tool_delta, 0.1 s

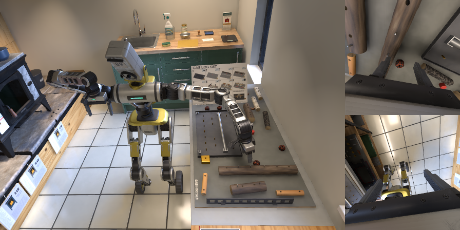R -454 700 1002, 0 100 0, -100 0 7, 110. L 317 940 851, 18 98 0, -16 3 99, 63. Base. Camera 1037, -5 60 80, 100 9 0

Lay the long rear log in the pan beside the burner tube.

R500500500500500500500 L495463499501497518503 B500500500
